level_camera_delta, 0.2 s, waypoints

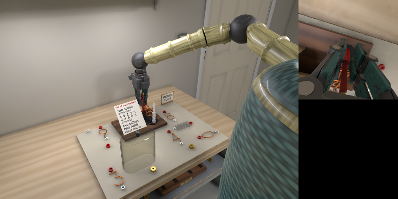R -53 542 959, 0 100 -1, 84 0 54, 16. Base. Camera 648, -1 49 87, 100 2 0

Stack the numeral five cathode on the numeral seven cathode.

R500500500500500500517 B500500500
